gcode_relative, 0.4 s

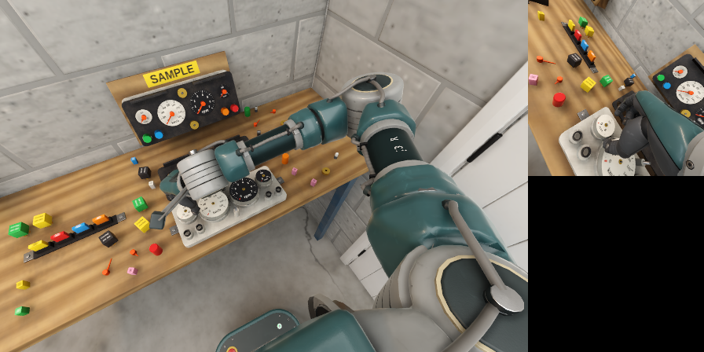R 455 29 70, -1 0 -100, 85 52 -1, 32, tips 15 14 124, 15 78 125, 7 44 74, -10 40 66, -21 39 59. Base. Camera 119 -33 598, 51 -24 -82, -43 -90 0

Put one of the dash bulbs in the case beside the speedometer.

G91 G1 X-0.5 Y-78.6 Z20.6 A0.0 B0.0 C0.0 S14.8
M100 (thumb) 0.1 4.3 0.1
M100 (index) 0.0 -8.8 0.1
